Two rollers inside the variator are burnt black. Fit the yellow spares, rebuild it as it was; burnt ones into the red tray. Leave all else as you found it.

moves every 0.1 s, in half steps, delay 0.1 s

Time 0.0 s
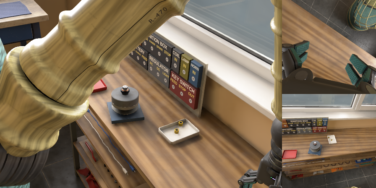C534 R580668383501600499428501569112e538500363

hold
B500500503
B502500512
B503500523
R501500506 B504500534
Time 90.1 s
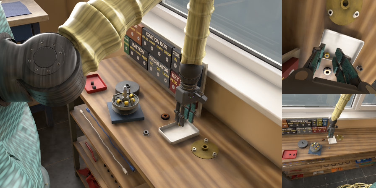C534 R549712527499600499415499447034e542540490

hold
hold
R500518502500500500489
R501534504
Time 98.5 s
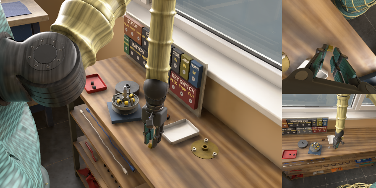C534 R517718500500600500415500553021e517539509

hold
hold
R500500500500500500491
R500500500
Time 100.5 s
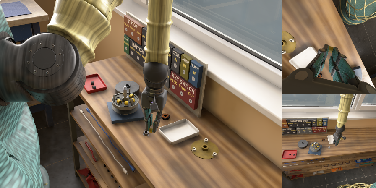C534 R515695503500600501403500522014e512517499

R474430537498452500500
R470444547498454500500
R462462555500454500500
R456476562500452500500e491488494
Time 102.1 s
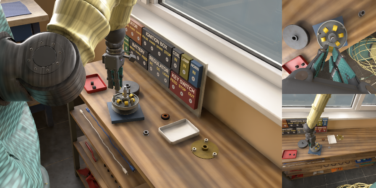C534 R477693556500600500466500406014e506527509

hold
R500498498500500500500
R500500500
R500508502
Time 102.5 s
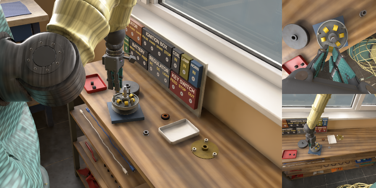C534 R477693556500600500466500406014e506527509

R498520502500502500500
R498526502
R500528500
R500526498
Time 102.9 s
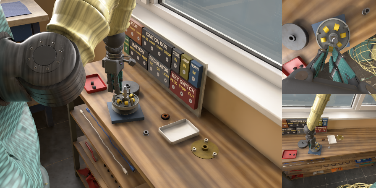C534 R477698557500600500466500406014e504531512

R500524498
R500518500
R500514500
R500508500
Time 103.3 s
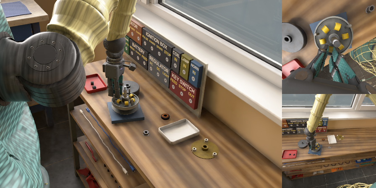C534 R477703556500600500466500406014e503534514

R498504500
R498500500
hold
hold
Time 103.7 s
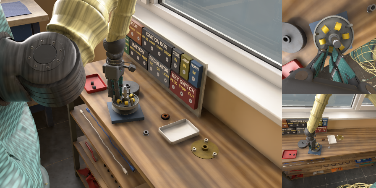C534 R477703556500600500466500406014e502535515

R500498500500500500503
hold
R500496500
R500494500
R500484500
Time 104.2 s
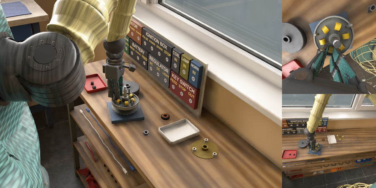C534 R477703556500600500466500406017e502534514

R498468500
R500444500
R503426497500500500540e532454456
R512434492500500500540e536460455
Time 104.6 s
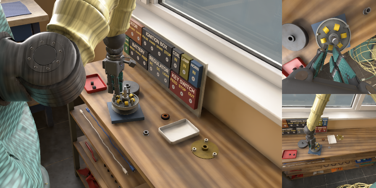C534 R477693557500600500465500406017e506526508

R519456490500500500540
R513480495498500500540
R504496499498500500540
R498500500500500500540
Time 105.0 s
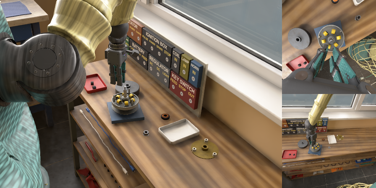C534 R480685555500600500465500406027e510523503

R498500500500500500526
hold
hold
hold
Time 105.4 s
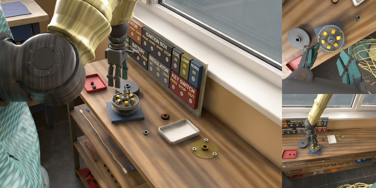C534 R480685555500600500465500406064e510523503

R515490489
R534480475
R563482454
R585492438
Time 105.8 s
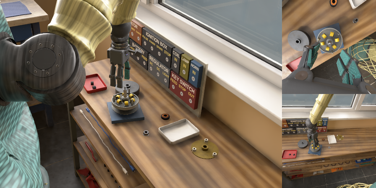C534 R486683552500600500465500406064e516520497

R598498433500498500500
R601500430
R601502428498498500500e579500427
R601502428498498500500e580504423
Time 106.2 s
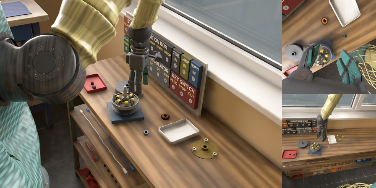C534 R507682537500600501467500406064e532518483

R603504428500498500500
R603506428500496500500
R601510430
R599514431498498498500
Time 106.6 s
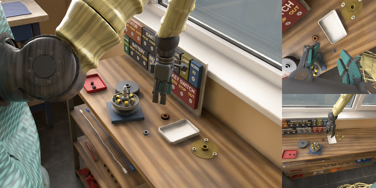C534 R530683521499600501469500405064e548520464

R596520435498498498500e551518433
R591524438e551524435
R582530444498498498500e542526450
R572536452
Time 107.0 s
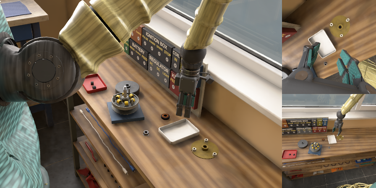C534 R551688507499600500470500405064e559525450

R560542460
R550546466
R540550474500498498500
R529554478
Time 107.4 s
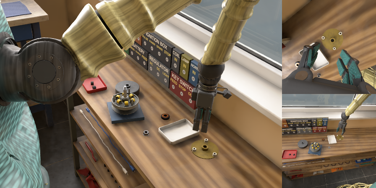C534 R564698499500600500470500404064e565533446

R517556487e517544514
R510550494e513542517
R505530497
hold
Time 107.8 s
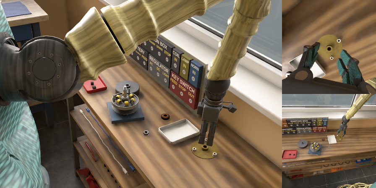C534 R568709497500600500471500404064e568542449

hold
hold
R496498499
hold
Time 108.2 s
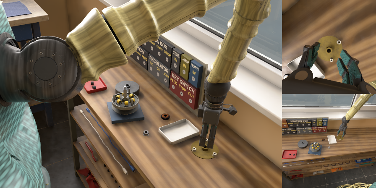C534 R568710496500600500471500404064e568541450

R496498499
hold
hold
R500500502
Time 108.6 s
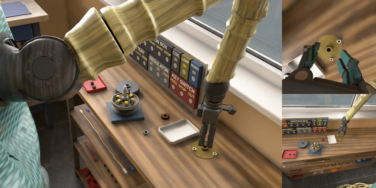C534 R568710496500600500471500404064e568541450

hold
hold
R496522499500504500472
R496544499500508500500
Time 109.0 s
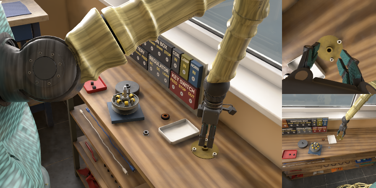C534 R568710497500600500471500404063e568543451

R500548500500508500500
R502534500
R498516498
hold
